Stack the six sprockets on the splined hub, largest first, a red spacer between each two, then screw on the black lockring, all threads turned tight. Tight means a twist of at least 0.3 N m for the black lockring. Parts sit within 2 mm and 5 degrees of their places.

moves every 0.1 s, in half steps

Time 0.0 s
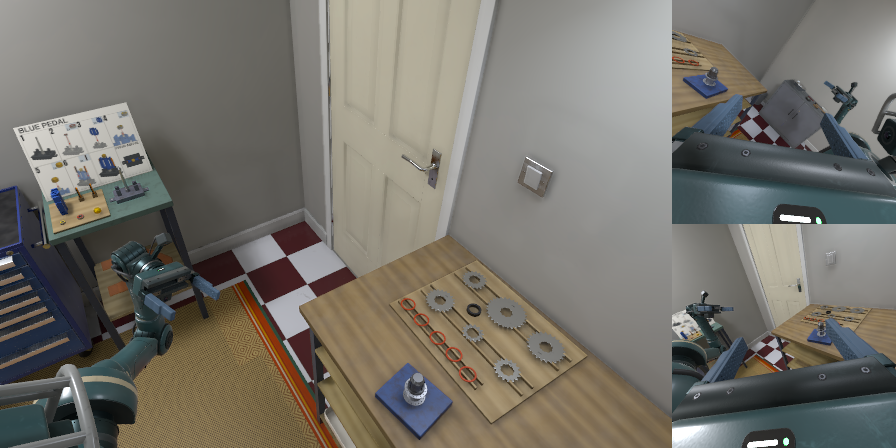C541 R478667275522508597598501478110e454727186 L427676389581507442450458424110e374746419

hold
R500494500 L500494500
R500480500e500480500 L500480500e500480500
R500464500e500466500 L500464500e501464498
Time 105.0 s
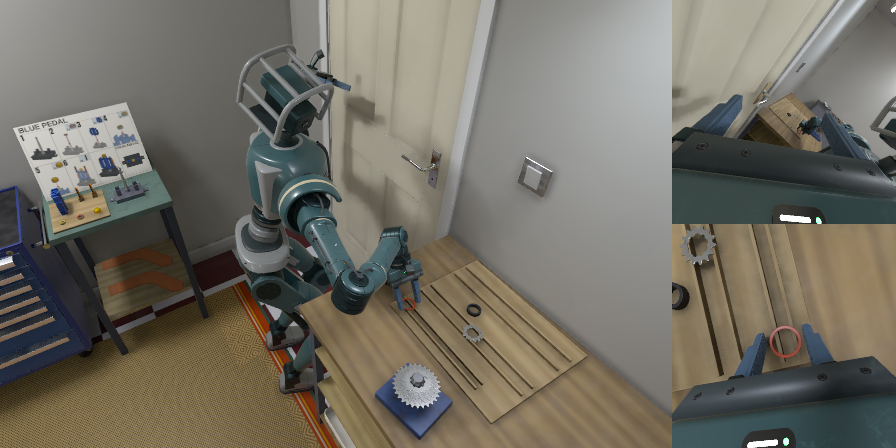C541 R553757453523587456411500454050e508692412 L504662628579507439446458427110e453732660

hold
hold
hold
R500498500500500500491
hold
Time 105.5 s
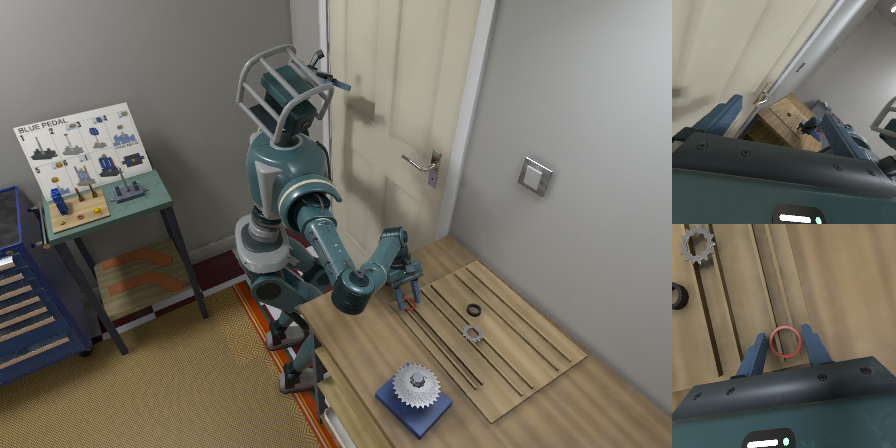C541 R553757453523587456411500454044e508692412 L504662628579507439446458427110e453732660

hold
hold
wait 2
R500488500
R500472497
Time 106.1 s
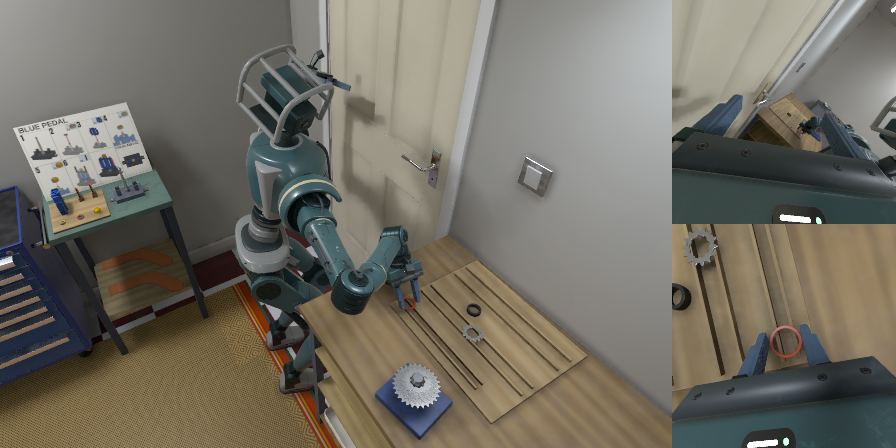C541 R553755453523587456411500454044e508692412 L504662628579507439446458427110e453733660

R498462474
R496458445
R494460419500498500500
R493466403e390484483
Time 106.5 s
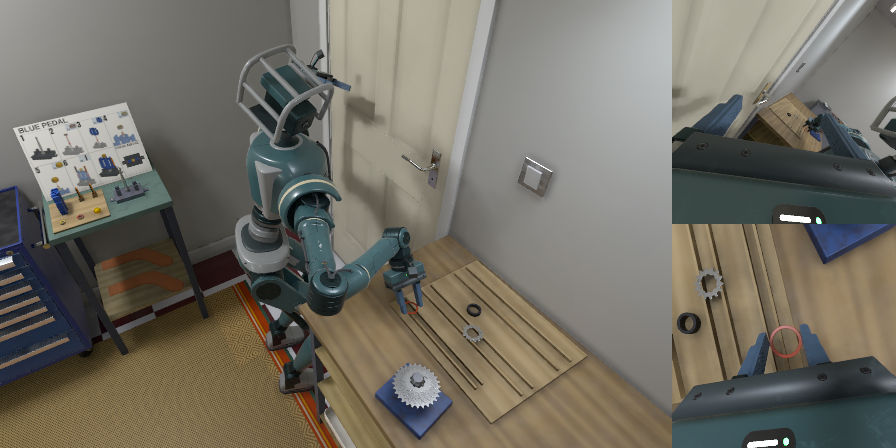C541 R552747440523587456412500453044e493688409 L504662628579507439446458427110e453733660

R491470398e390490492
R491470398
R492468396499498499500
R494468398
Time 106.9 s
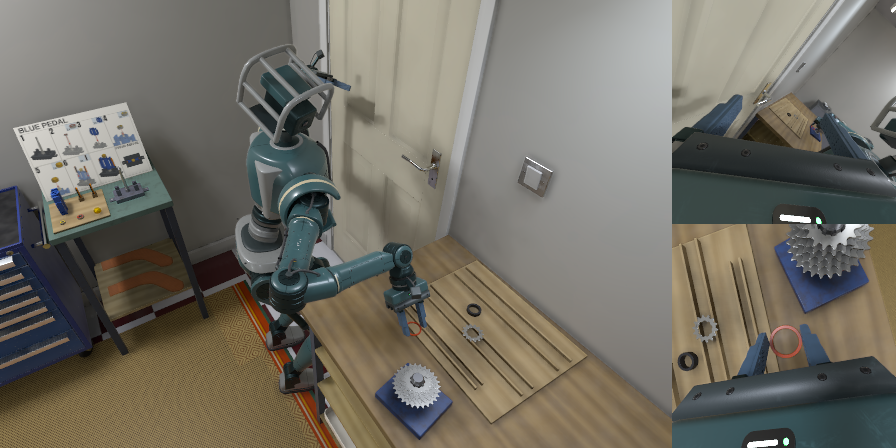C541 R550740417524587457412501452044e472685408 L504662628579507439446458427110e453733660

R491470398e443496511
R491470398499498501500e451502509
R491470398e464504508
R492474399
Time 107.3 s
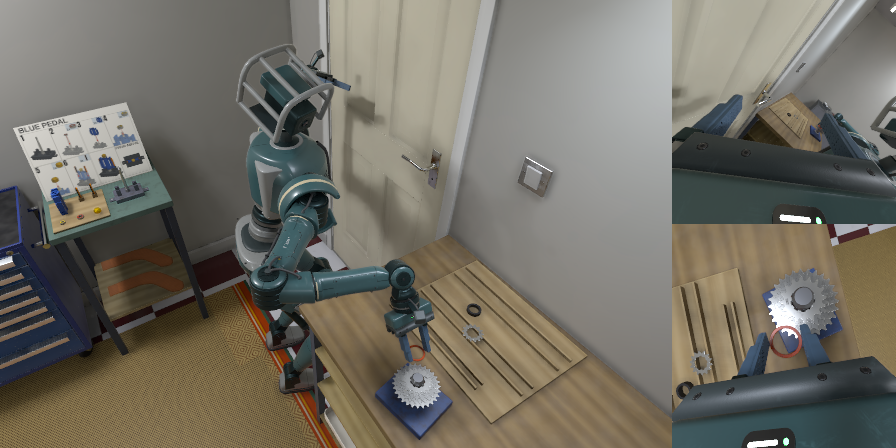C541 R548734395524587457413500451044e461685410 L504662628579507439446458427110e453732660

R493482412
R494490427
R497500455497498500500
R498504477
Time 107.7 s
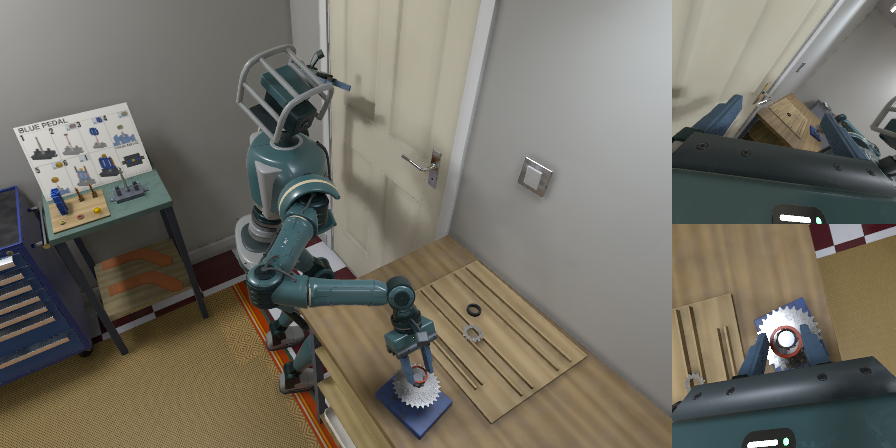C541 R548732381525587457413500450044e459684411 L504662628579507439446458427110e453733660

hold
R500502497
hold
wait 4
R501498501
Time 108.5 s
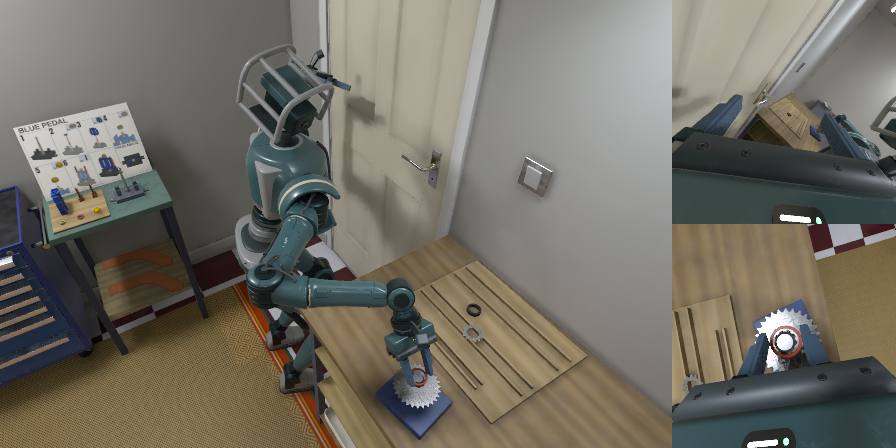C541 R547732381525586456413500450044e459684411 L504662628579507439446458427110e453732660

hold
hold
hold
R501508501
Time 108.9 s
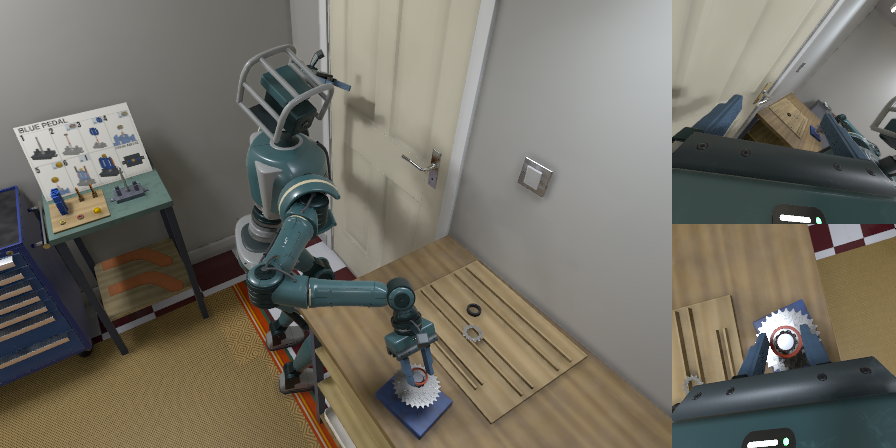C541 R548732381525586456413500450044e459684411 L504662628579507439446458427110e453732660

R503514503503500500500
R503518503
R501518501
R500514500
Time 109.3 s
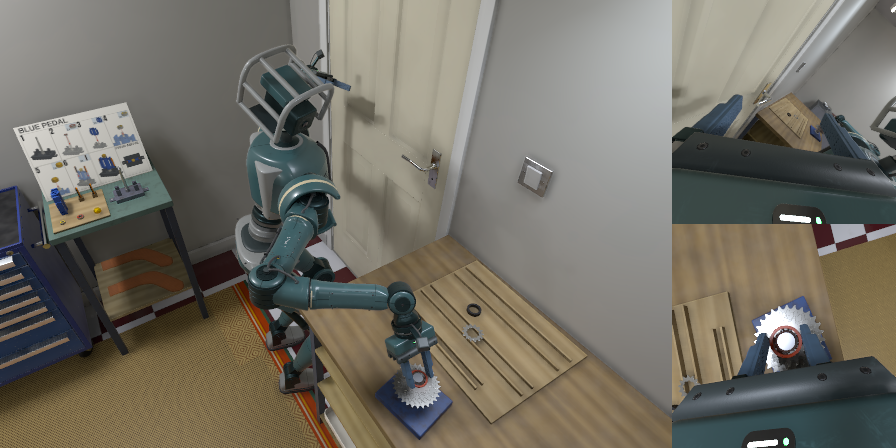C541 R548736381525587457413500450044e460684411 L504662628579507439446458427110e453733660

R500510500
hold
hold
hold
hold
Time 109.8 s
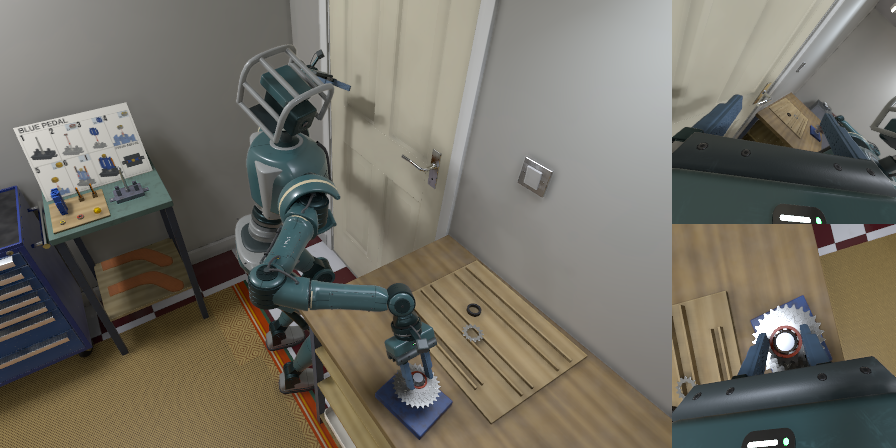C541 R548737381525587457413500451044e460684411 L504662628579507439446458427110e453733660

R501500501500500500519
R501496501e497508500
R501484501
R504470504499500499500
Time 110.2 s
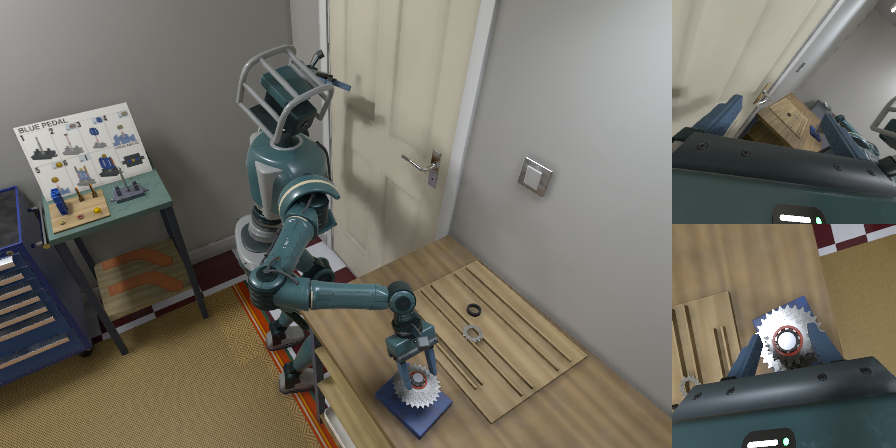C541 R548734381525587457413500450063e460685411 L504662628579507439446458427110e453733660

R523470522497494497500
R547478546497488497500
R564494561496486496500
R570508569494486497500
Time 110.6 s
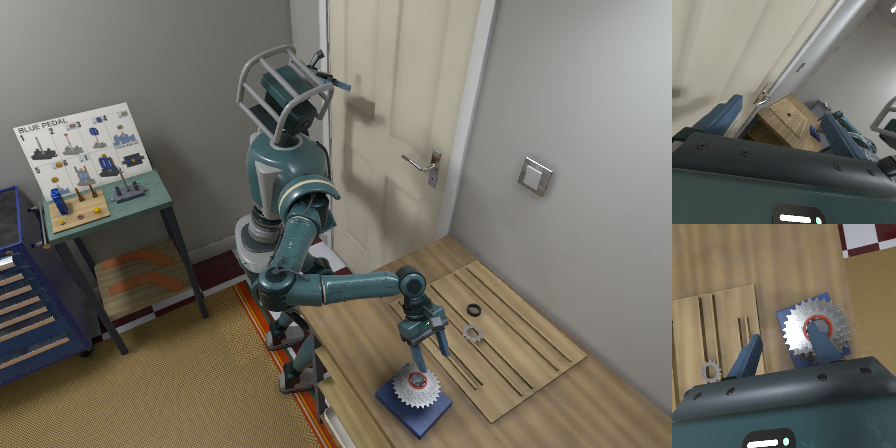C541 R559731392531585457418501443063e466685409 L504662628579507439446458427110e453732660

R572520570494484497500e560512489
R570530569495484494500
R569534567495484494500
R567536568496484496500
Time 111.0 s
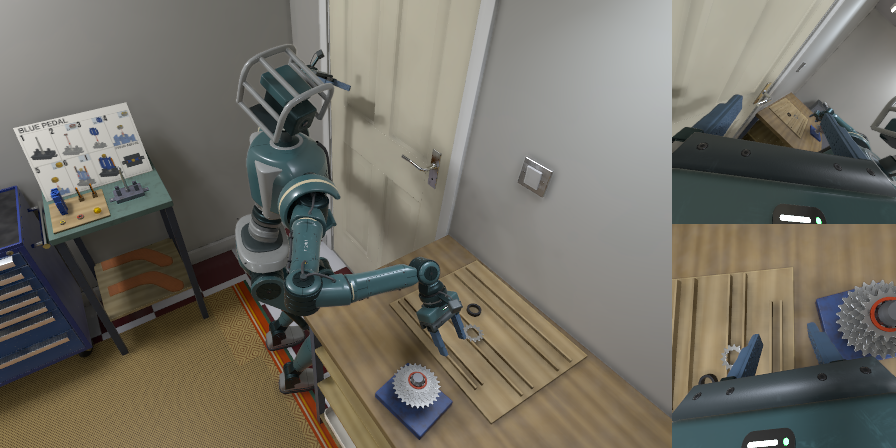C541 R574738407539582458425501434063e480686408 L504662628579507439446458427110e453732660

R567536568496484496500
R566536567496484496500
R566534567496484496500
R565534565496484496500
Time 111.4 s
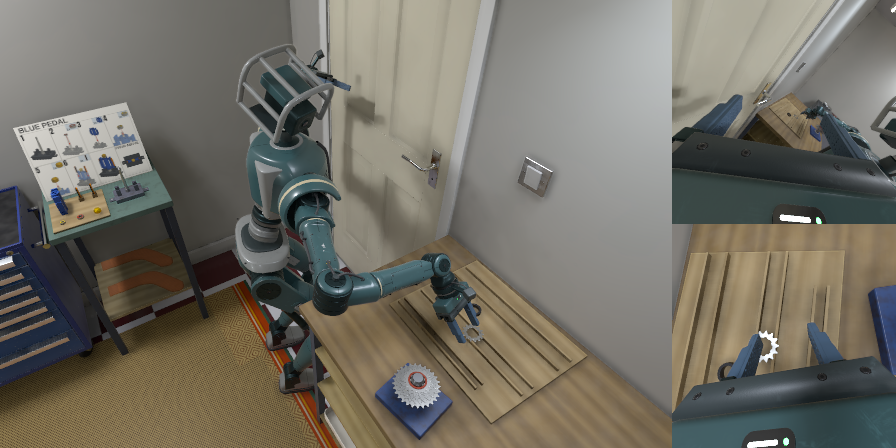C541 R589745422546579460434501425063e496688409 L504662628579507439446458427110e453733660

R553534552496488496500
R538534539497490497500
R520526522
R508518509
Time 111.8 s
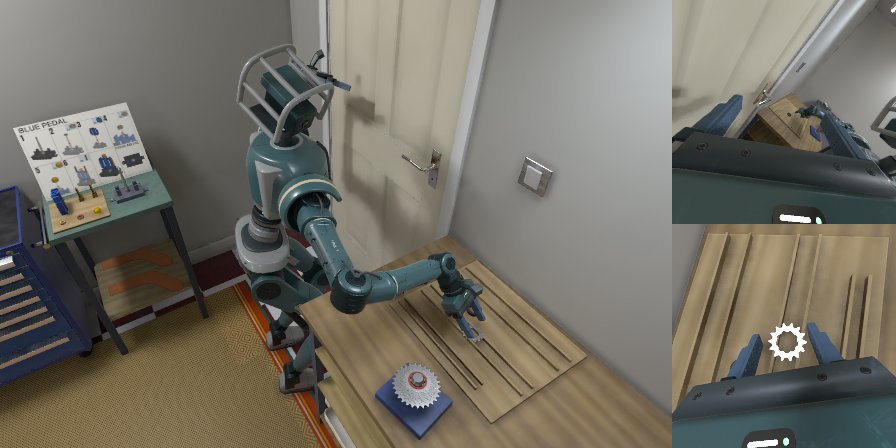C541 R596752429549578461438501422063e507691412 L504662628579507439446458427110e453732660

hold
R500502500
hold
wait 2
R499512499497498500500
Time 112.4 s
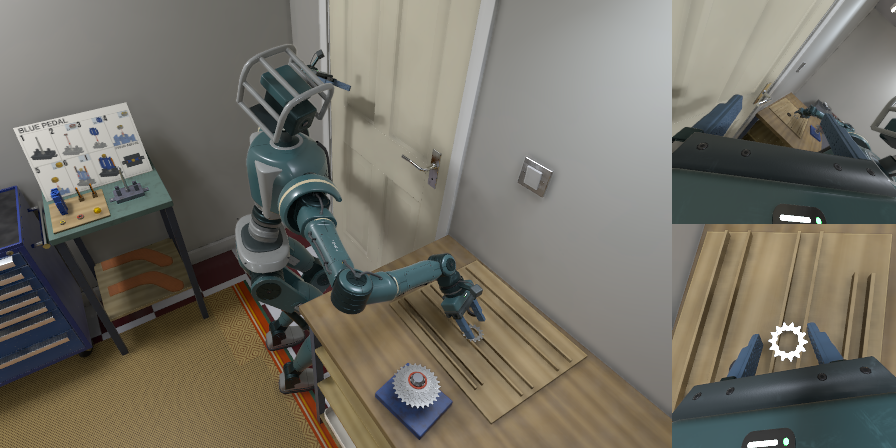C541 R596753429550578461438501421063e507691412 L504662628579507439446458427110e453732660

R500524497
R500524497
R500516500
R499508501
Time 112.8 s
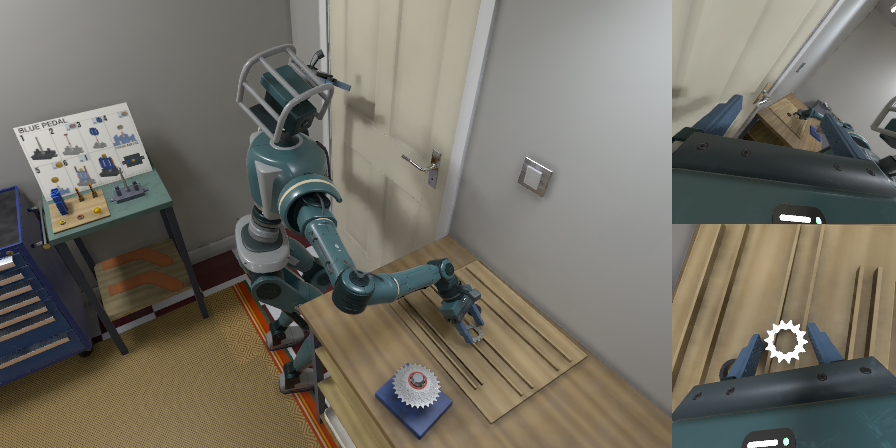C541 R596757429550577461439500421063e508691412 L504662628579507439446458427110e453732660

hold
R500500500
hold
R500500500500500500488
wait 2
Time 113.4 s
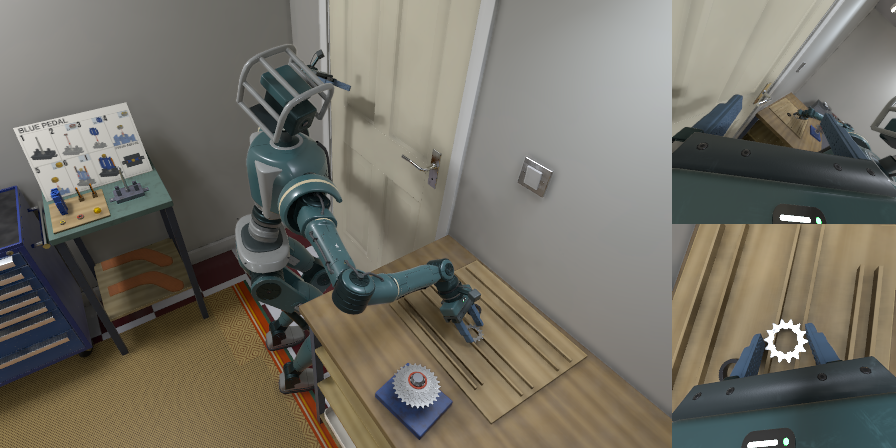C541 R596757429550577461439500421057e508692413 L504662628579507439446458427110e453733660

hold
hold
hold
R500488500
R497474497
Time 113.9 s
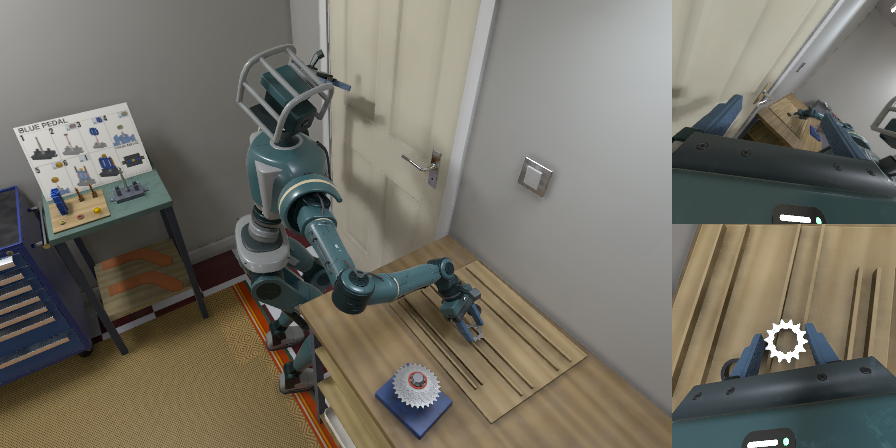C541 R596756429550577461439500421057e508691412 L504662628579507439446458427110e453733660

R485460484500502500500
R469452469500506500500
R450454451500510500500
R438458437500512500500e424488482
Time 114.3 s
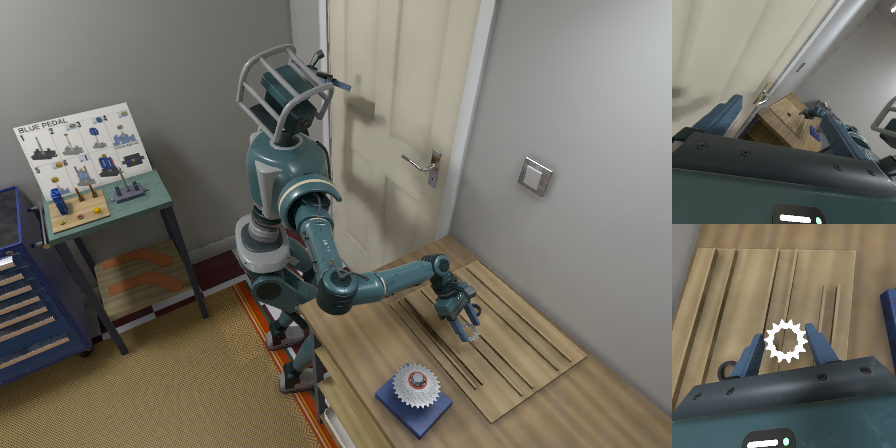C541 R588746421548577458435500424057e499688410 L504662628579507439446458427110e453733660

R431460433500512500500e416490487
R431460433500512500500e418490493
R434460433500512500500
R434460433500512500500
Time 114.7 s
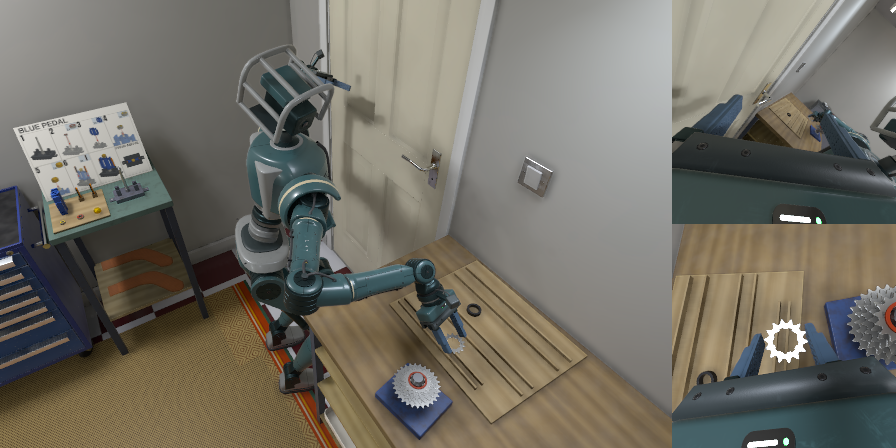C541 R573737406544577454428500431057e480686408 L504662628579507439446458427110e453732660

R432464434500514500500
R431466433500514500500
R428476430499514501500e429496513
R428488430499512501500e434500517
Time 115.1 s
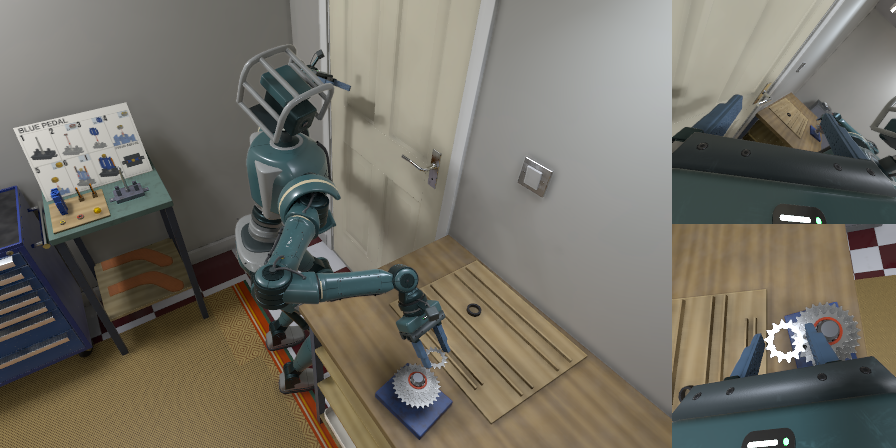C541 R557731391539577450421500438057e463684410 L504662628579507439446458427110e453732660

R439498439500510500500
R451500452500510500500
R469502469
R484506485500504500500
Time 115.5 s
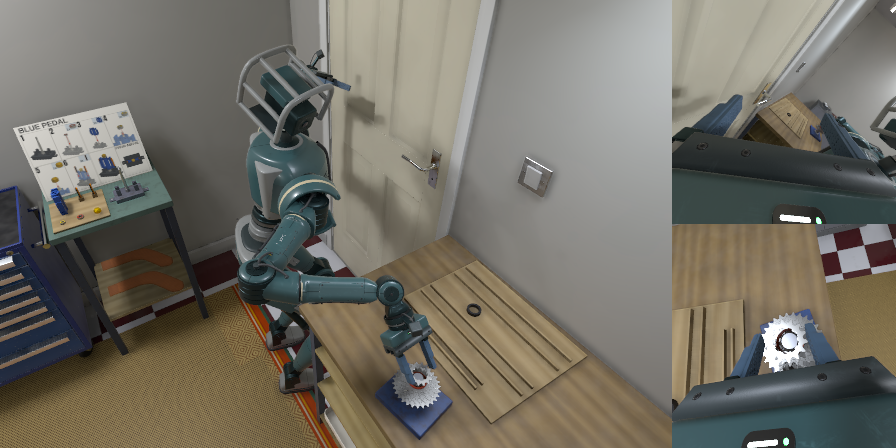C541 R548731382536577448418500443057e454683413 L504662628579507439446458427110e453733660

hold
hold
hold
R501500499
hold
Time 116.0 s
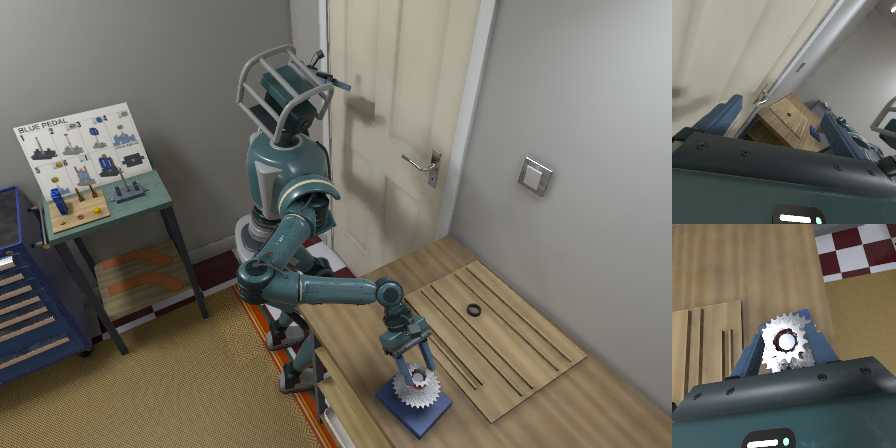C541 R548731381536577448418500443057e453683413 L504662628579507439446458427110e453732660

R500500500
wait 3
R499504501499498501500
R499510501
R497512500
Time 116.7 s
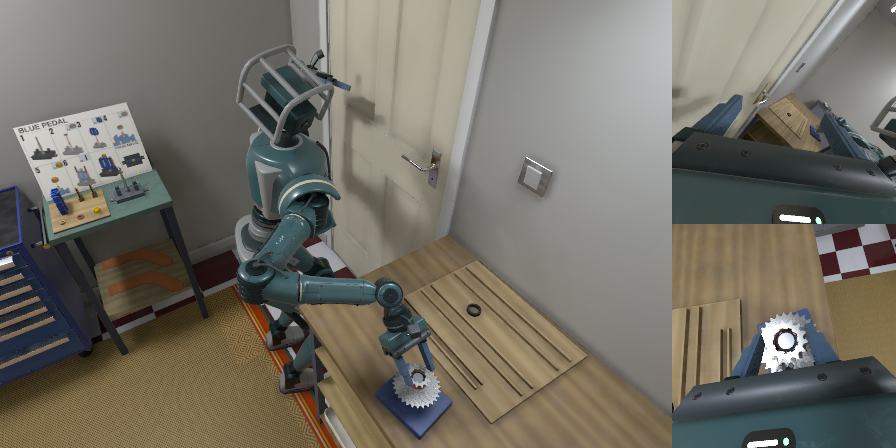C541 R548732382536577447418499443057e453683413 L504662628579507439446458427110e453732660

R500510500
R500510500
R500512500
R500512500
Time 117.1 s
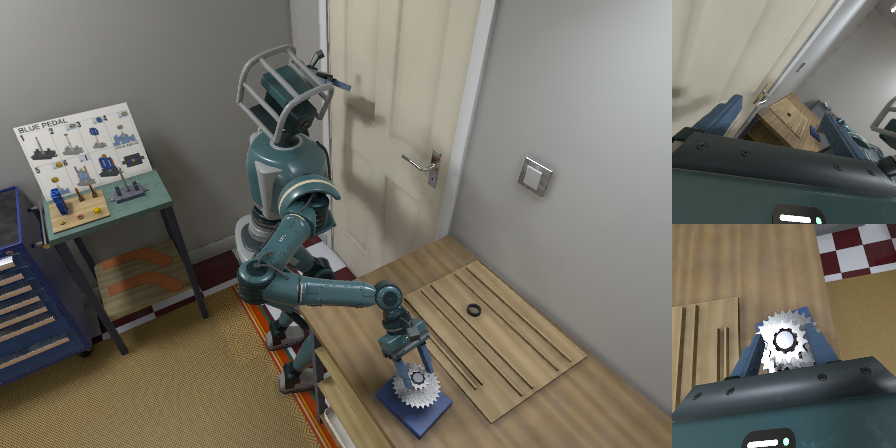C541 R547735381536577447418499443057e453683413 L504662628579507439446458427110e453733660

R500510500
R500506500
hold
hold
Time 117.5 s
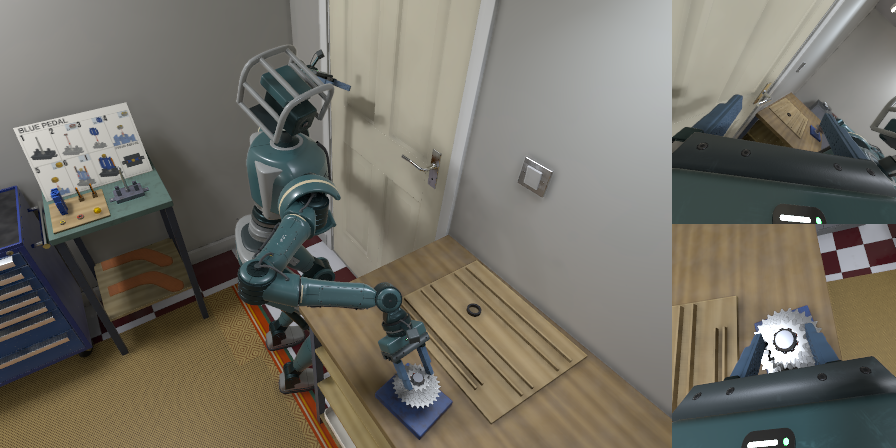C541 R548736381536577447418499443057e453683413 L504662628579507439446458427110e453733660

R500500500500500500510
R500500500500500500507
hold
hold
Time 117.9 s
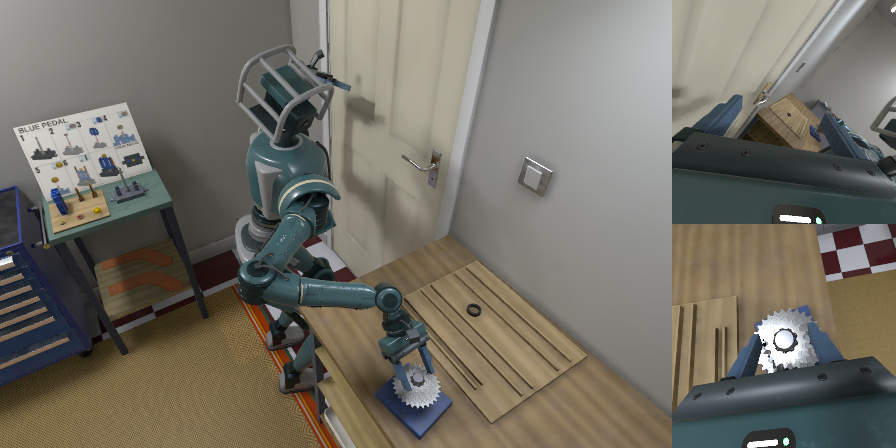C541 R548736381536577447418499443064e453683413 L504662628579507439446458427110e453733660

R500496500
R500484500
R499476501
R499474501
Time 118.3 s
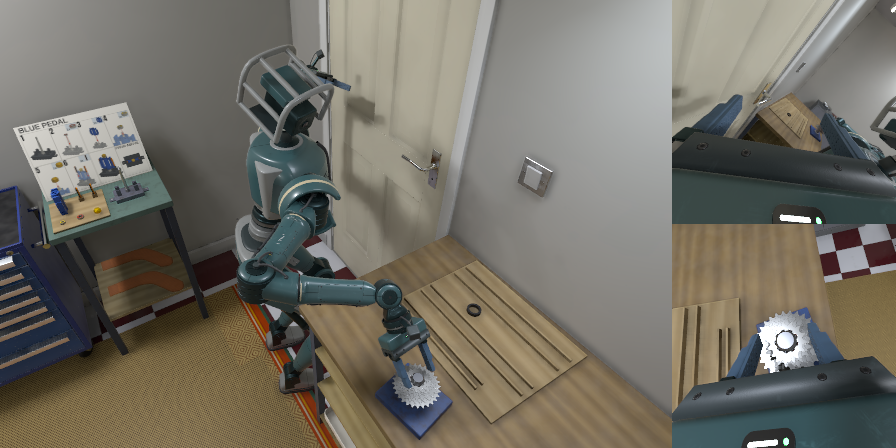C541 R547733382536577447418499443064e453683413 L504662628579507439446458427110e453733660

R500480500e500504500
R501490499
hold
hold
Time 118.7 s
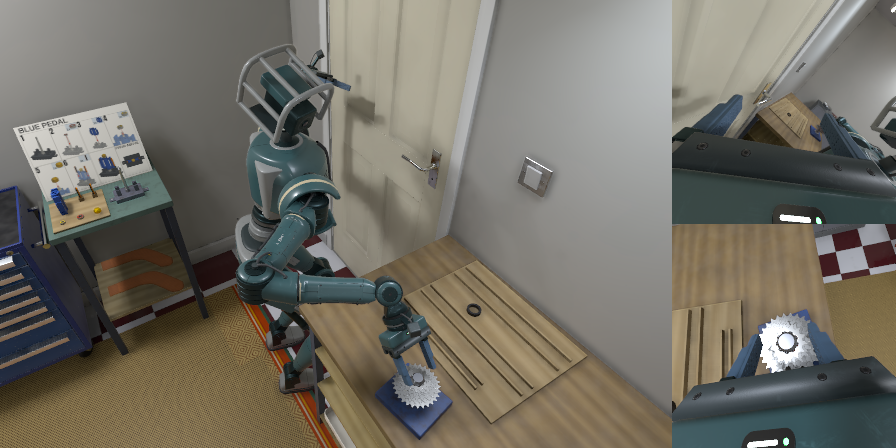C541 R548731381536577447418499443064e453683413 L504662628579507439446458427110e453733660

R505500509499494501486
R513500518500488506500
R524500529501482510500
R532500538501474513500
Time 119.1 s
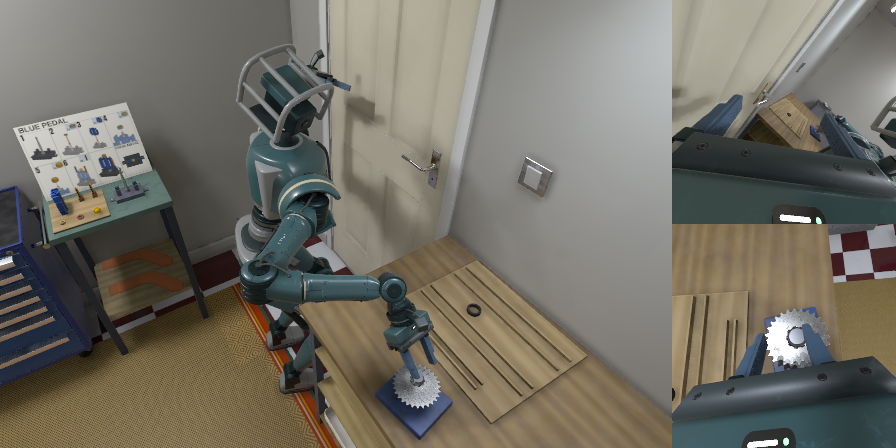C541 R551731386537579451425495434050e455682412 L504662628579507439446458427110e453733660

R539502546502470514500
R539506549502468514500
R539510549501466516500
R539514549501466516500
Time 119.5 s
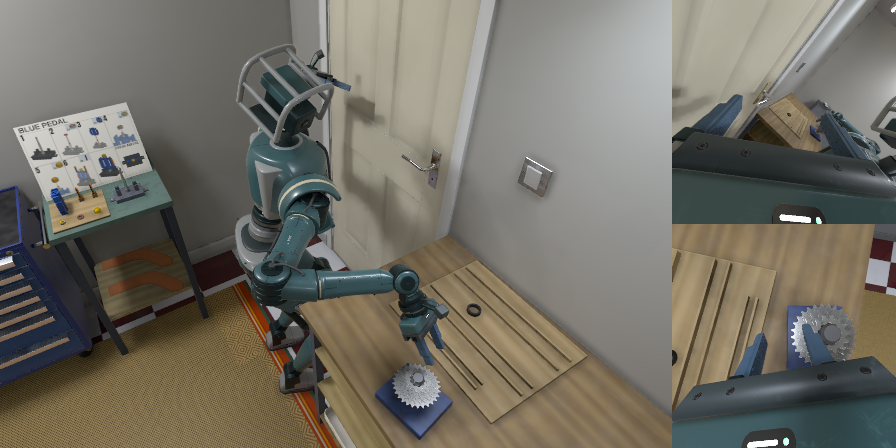C541 R560732397539584462445488417050e463681410 L504662628579507439446458427110e453733660

R539516549503468516500e544510489
R539518549503468516500
R539518549501468516500
R537516550501468516500
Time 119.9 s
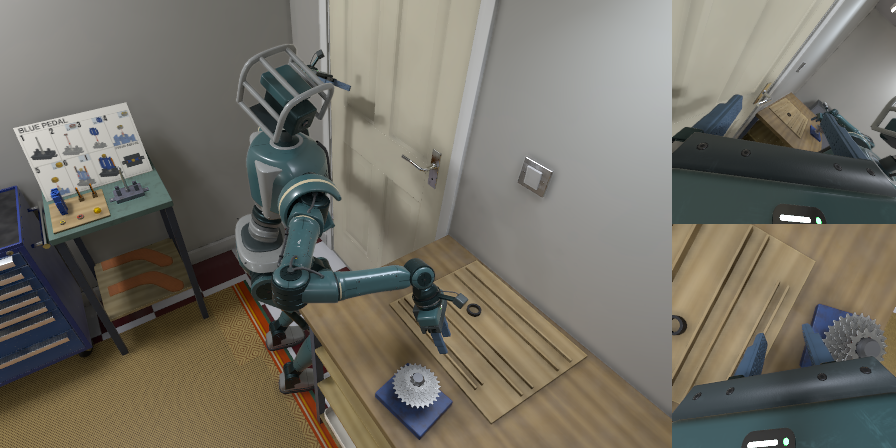C541 R568736408536589473469484406050e473682408 L504662628579507439446458427110e453732660

R537516550502466514500
R537516547502466514500
R537516547501468516500
R536518548502468517500
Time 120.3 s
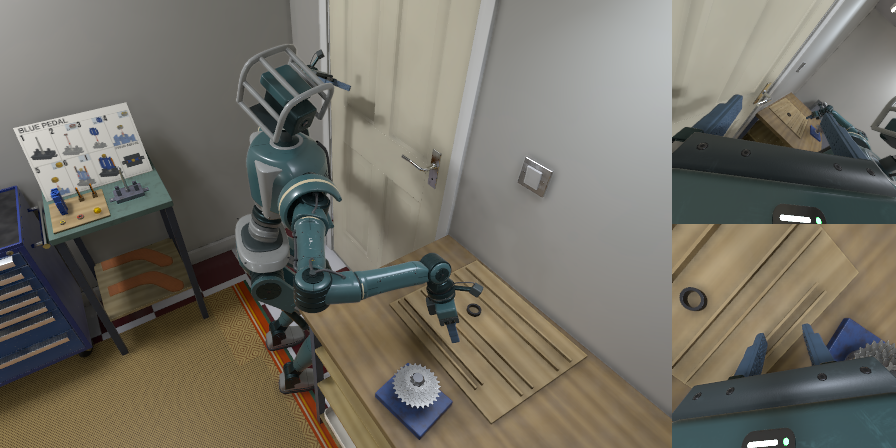C541 R577740419531593483496483402050e485684408 L504662628579507439446458427110e453733660

R536518548502468517500
R535516547502468514500
R536516548502468514500
R535516547501468516500
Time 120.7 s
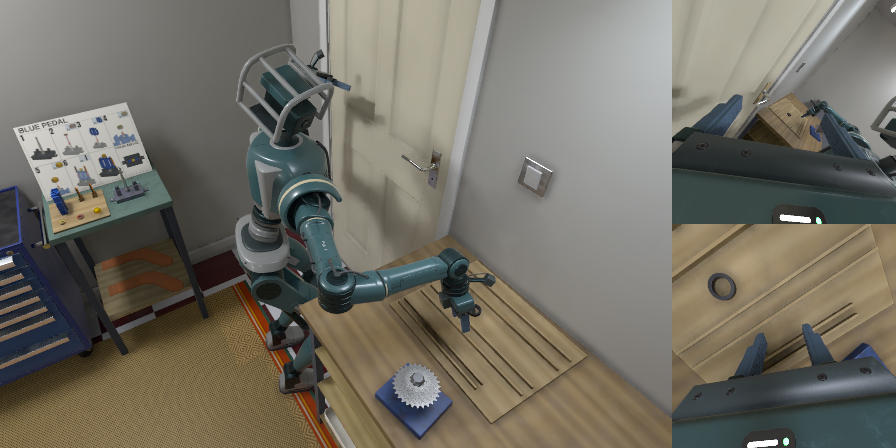C541 R584743429523597491522486403050e499687410 L504662628579507439446458427110e453733660

R536516548501466516500
R536516548502466514500
R535516547502468514500
R535516547501468516500
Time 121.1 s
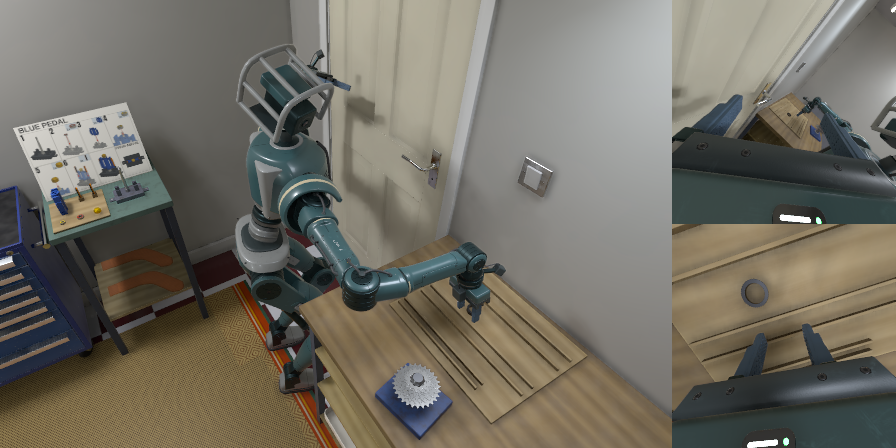C541 R592747440513599497547491412050e513691414 L504662628579507439446458427110e453732660

R535516547501468516500
R535516544502468514500
R531520540501472513500
R525522534499476511500
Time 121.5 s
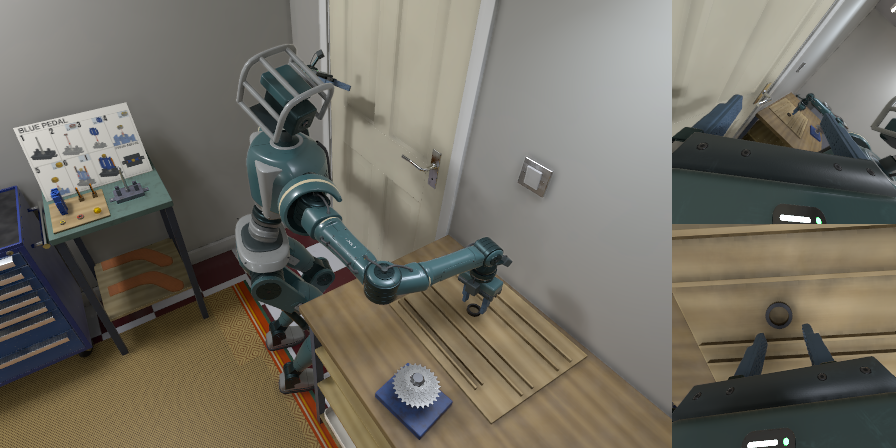C541 R599751449502600500567498426050e526695422 L504662628579507439446458427110e453732660

R516522521501484507500
R509520510
R503512503500498500500
hold
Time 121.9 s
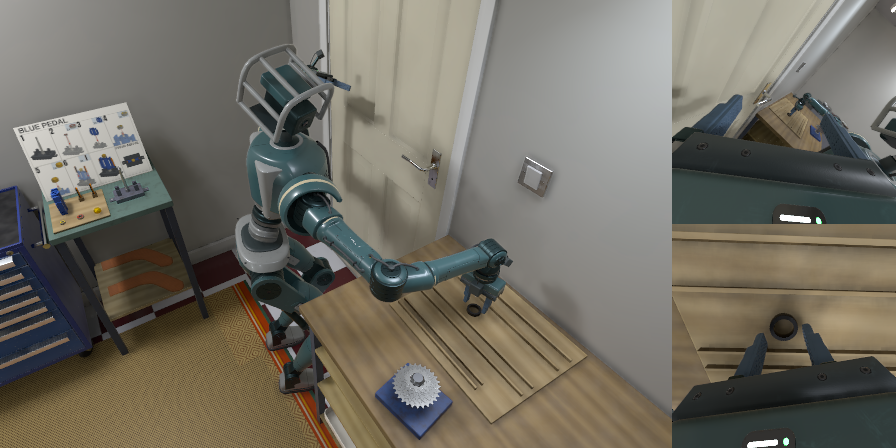C541 R601754451500600500571500429050e530697426 L504662628579507439446458427110e453732660

hold
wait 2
R501516501
R500528503500502500500
R500528503
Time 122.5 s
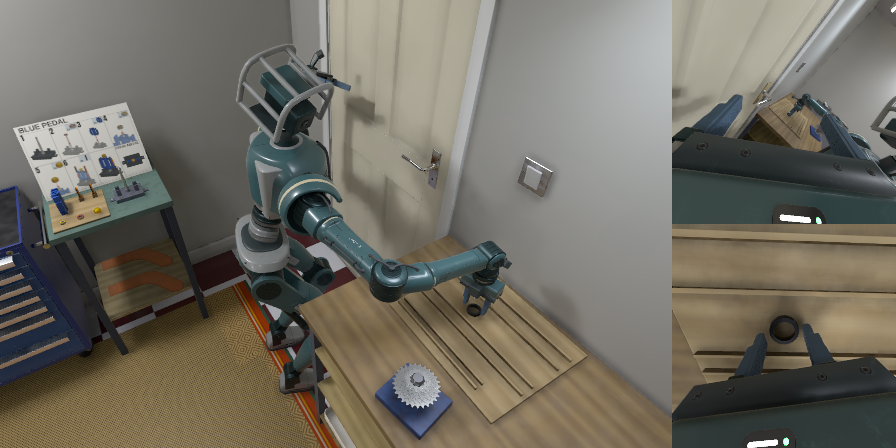C541 R601757452500600500570500429050e531698426 L504662628579507439446458427110e453733660

R501520501
R500510500
hold
R500500500
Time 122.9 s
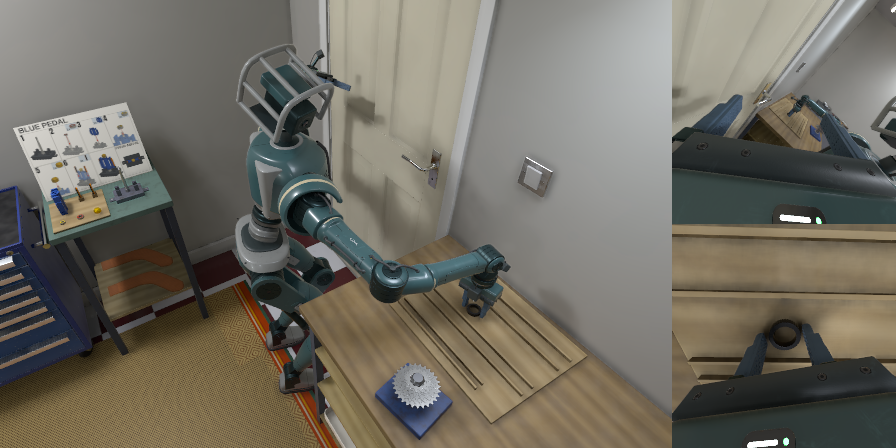C541 R601760452500600500570500429050e531699426 L504662628579507439446458427110e453732660

hold
R500500500500500500486
hold
hold
hold
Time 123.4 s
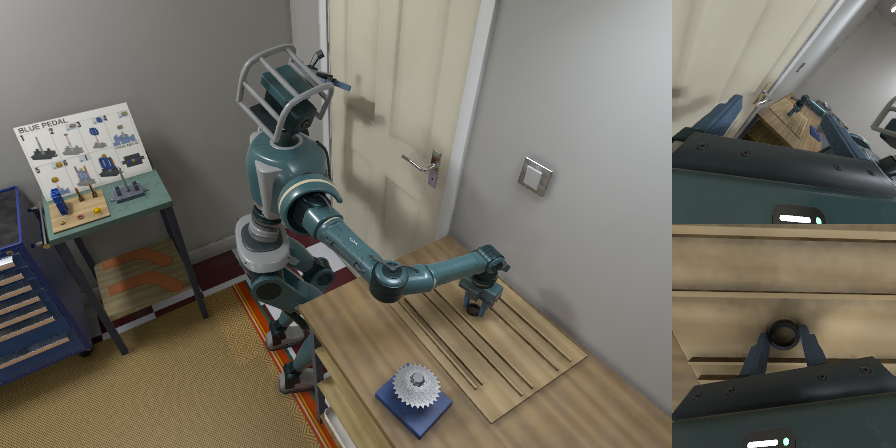C541 R601760452500600500570500429041e531699426 L504662628579507439446458427110e453733660

hold
hold
R500484500
R499468499500498500500
R491458487500490500500
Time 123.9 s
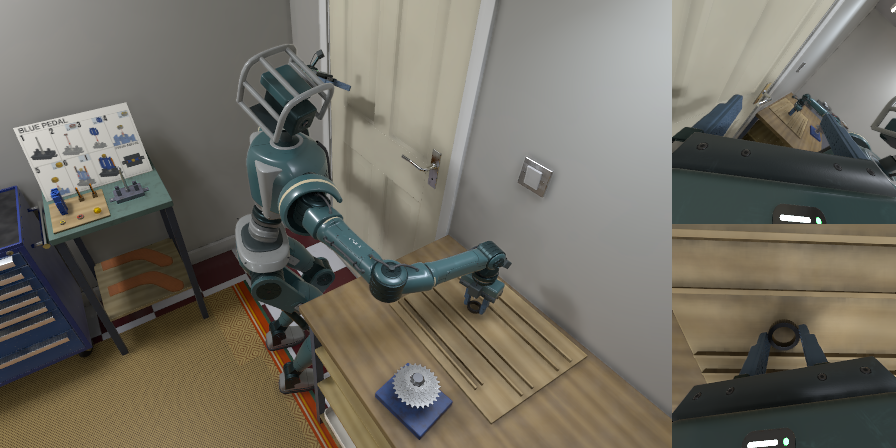C541 R601756451500600500571500430041e530698426 L504662628579507439446458427110e453732660

R479456473500480500500
R471464462501470501500
R467476457500466503500
R465482456499464501500
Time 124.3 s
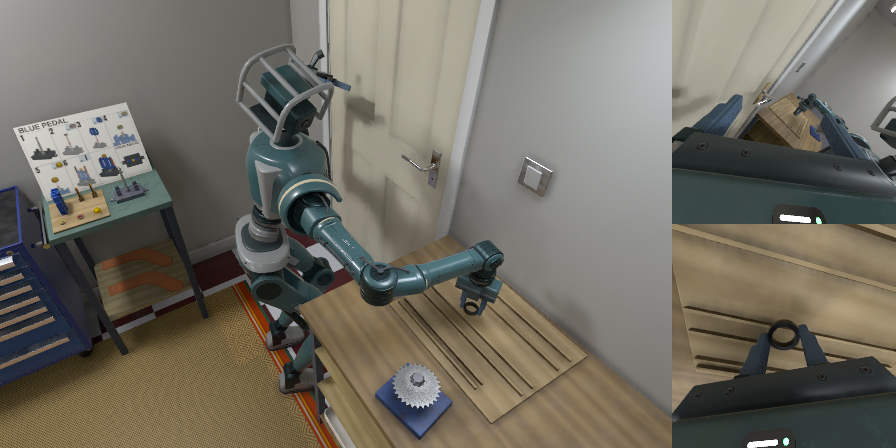C541 R594749443500600500585500448041e524694421 L504662628579507439446458427110e453733660

R465482456500464500500
R464484457500466500500
R465484459500466500500
R467484457500464503500
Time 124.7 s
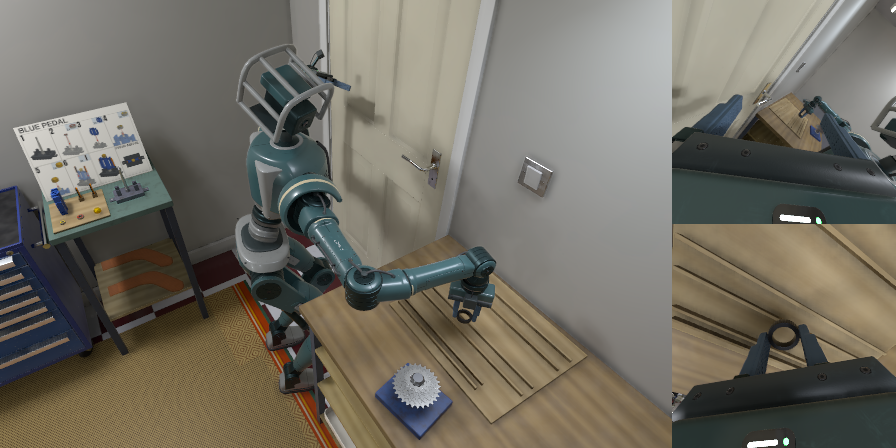C541 R586745433500600500596500473041e515691415 L504662628579507439446458427110e453733660

R465482456500464503500
R465482456500466500500
R464482454500464500500
R465484456500464500500
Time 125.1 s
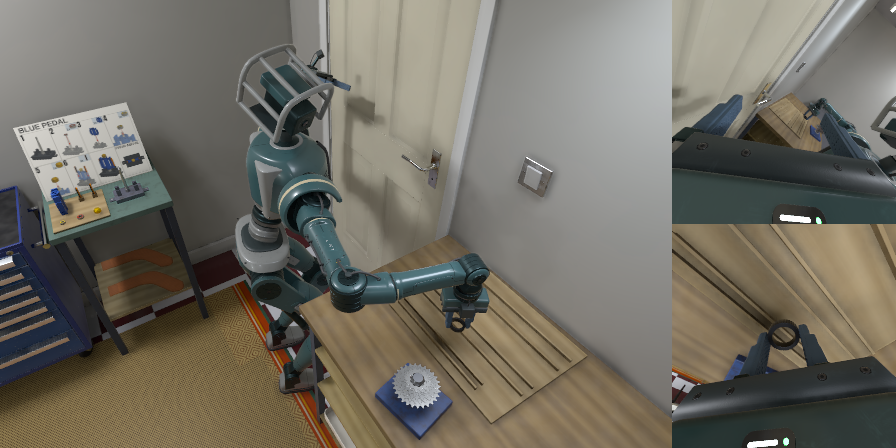C541 R579741424500600500600500500041e506689412 L504662628579507439446458427110e453733660

R465484456499464501500e464494487
R465482456499466501500e464496490
R464482457501466501500e462494491
R465482456501464501500e464494493
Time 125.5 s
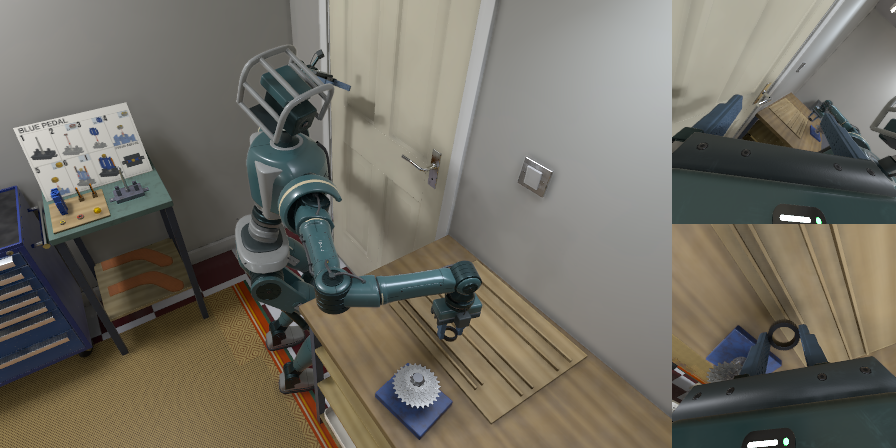C541 R571737414500600500596500527041e497687409 L504662628579507439446458427110e453732660

R465484456499464501500e465496494
R467484457499464501500
R465482456500464500500
R465482456500466500500
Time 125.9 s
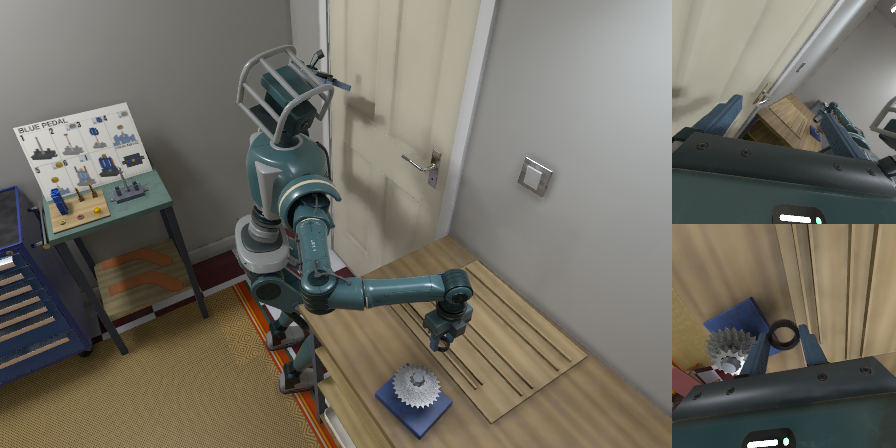C541 R563733404500600500586500552041e490686408 L504662628579507439446458427110e453732660

R464486457500466500500
R465490459500464503500
R467494457499466501500
R472498463500472500500
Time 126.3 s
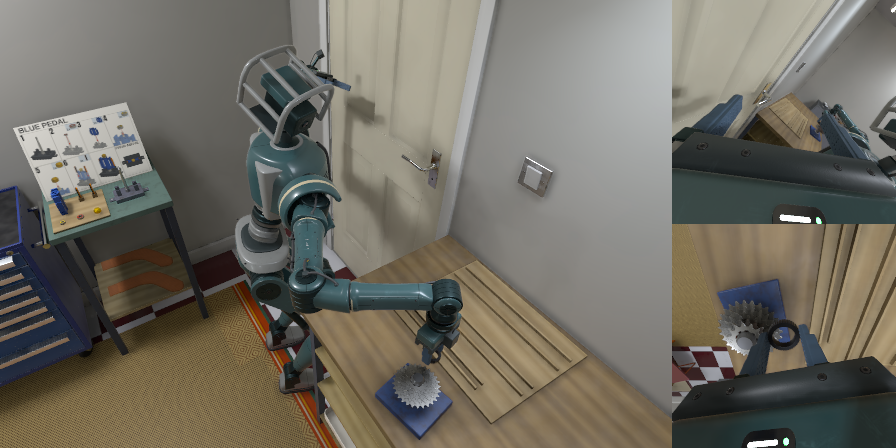C541 R556731395500600500570500572041e483684408 L504662628579507439446458427110e453732660

R477500472500478500500
R487502482500486500500
R493502493500492500500
R497500497
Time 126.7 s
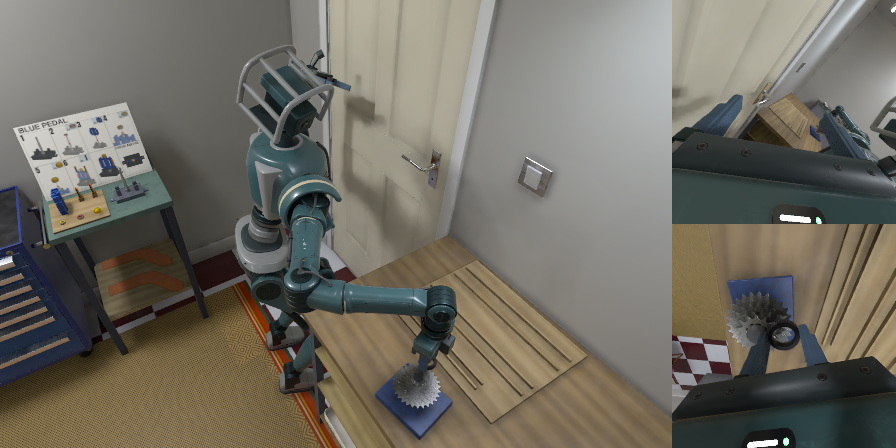C541 R553732392500600500562500578041e480684408 L504662628579507439446458427110e453733660

hold
hold
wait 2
R491502487e494504500
R480504472e489504499
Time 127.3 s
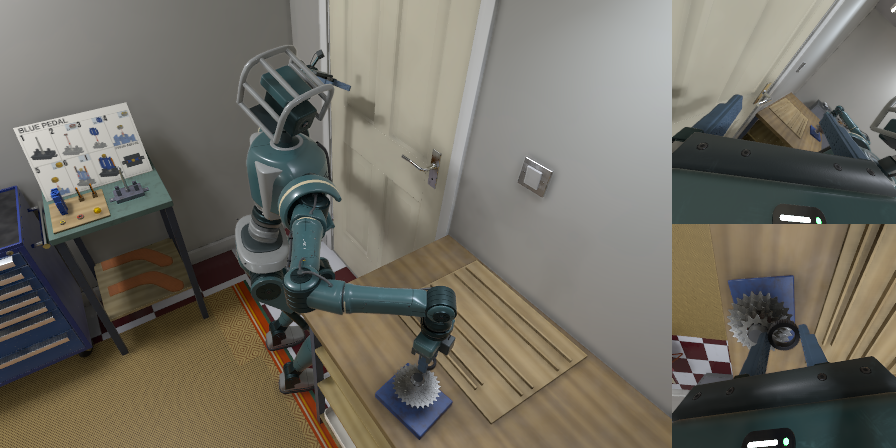C541 R553732391500600500562500578041e480684408 L504662628579507439446458427110e453733660

R471506462e482500501
R471508462e482500501
R480510475
R492512488
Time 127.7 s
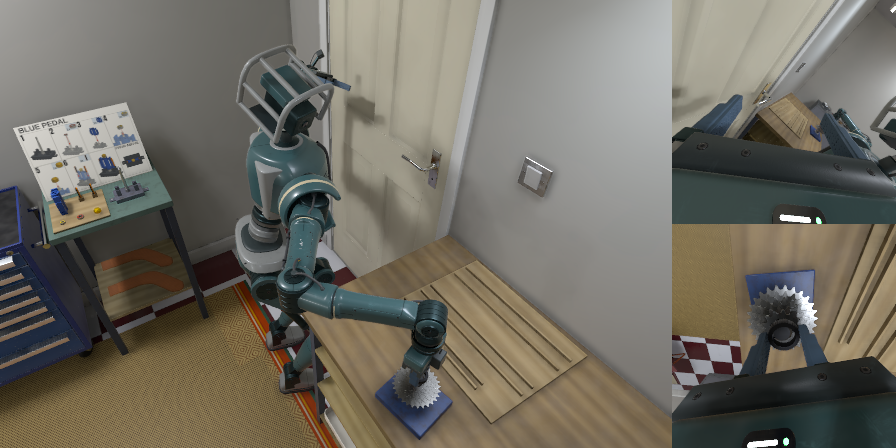C541 R547734383500600500562500578041e476684408 L504662628579507439446458427110e453732660

R497514497
R500510500
hold
R500502500499500501500
